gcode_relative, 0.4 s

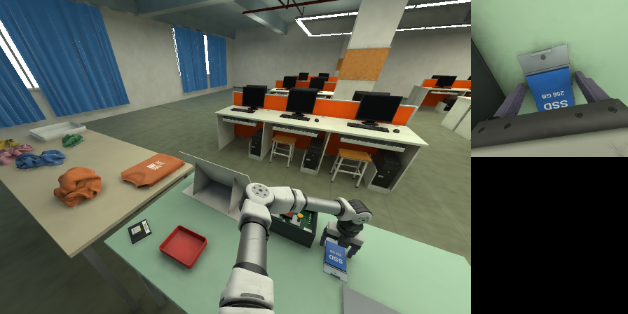R 689 -334 15, 0 0 -100, -33 -94 0, 90. Base. Camera 259 15 671, 85 14 -51, 16 -99 0

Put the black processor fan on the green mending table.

G91 G1 X-0.1 Y0.1 Z32.7 A0.0 B0.0 C-1.3 S81.4
